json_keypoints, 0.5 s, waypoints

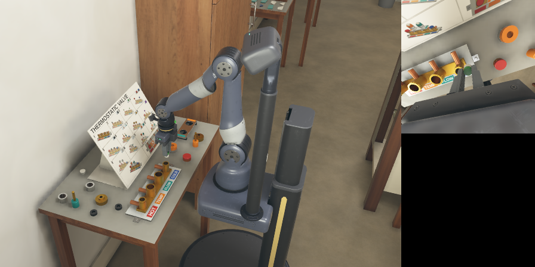R 356 4 100, 1 -1 -100, -10 -100 1, 18. Base. Camera -205 1280 1218, 25 -77 -59, -95 -32 3
{"arm": {"points": [354.6, 5.5, 219.7, 357.5, 23.3, 99.5, 353.8, -14.8, 99.9]}, "base": [0.0, 0.0, 0.000]}

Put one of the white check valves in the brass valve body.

{"arm": {"points": [347.9, 35.5, 214.2, 348.3, 49.7, 94.1, 348.1, 20.5, 94.2]}}
